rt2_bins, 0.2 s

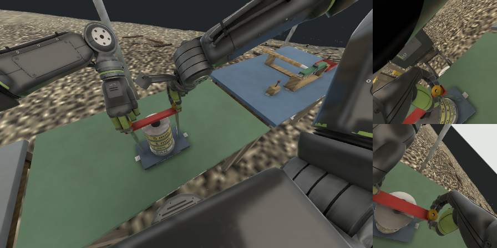R 415 -121 976, 0 0 -100, 100 -3 0, 24, tips 15 27 124, 24 67 125, 6 66 125, -10 43 56, -22 42 51. L 392 54 976, 0 0 -100, 100 -4 0, 24, tips 16 -27 124, 24 -66 125, 6 -67 124, -10 -43 56, -22 -42 51. Base. Head -22 52. Camera 92 -30 1291, 57 -23 -79, -38 -93 0

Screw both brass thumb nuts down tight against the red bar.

0 128 128 128 128 128 126 197 126 119 130 129 133 129 128 133 130 128 128 128 128 128 128 128 128 128 128 128 126 226 127 139 131 129 123 129 128 124 129 128 128 128 128 128 128 128 128 128 128 128
